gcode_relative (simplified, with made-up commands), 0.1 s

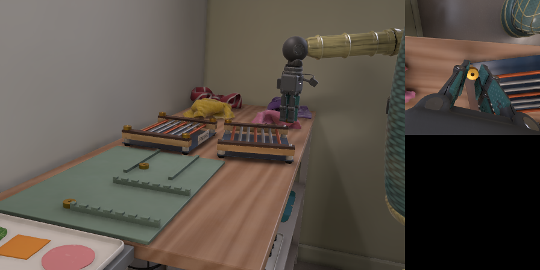R 547 -526 93, 0 0 -100, 4 100 0, 22. Base. Camera 147 862 366, 46 -86 -24, -88 -48 5

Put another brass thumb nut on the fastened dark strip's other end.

G91 G1 X3.8 Y-2.7 Z-1.9 A0.0 B0.0 C0.0 S14.7
